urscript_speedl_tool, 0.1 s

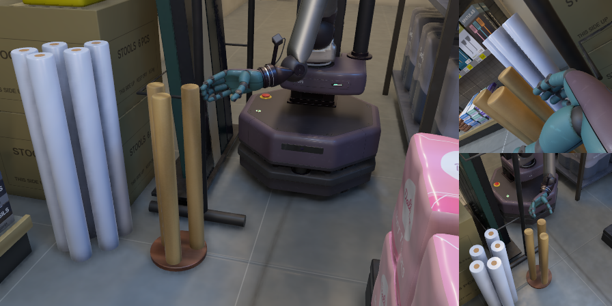R -26 390 1060, -53 25 -81, -84 -4 54, 79, tips 15 0 125, 21 94 126, 4 94 125, -12 95 121, -27 93 108. Camera 873, 0 47 88, 100 0 0

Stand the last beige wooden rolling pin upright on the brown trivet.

speedl(in_tool([0.000, 0.000, 0.000, 0.00, 0.00, 0.00]), a=5)
rq_move(44)
set_thumb([0.000, 0.000, 0.000])
set_index([0.000, 0.000, 0.000])
set_middle([0.000, 0.000, 0.000])
set_ring([0.000, 0.000, 0.000])
set_little([0.000, 0.000, 0.000])
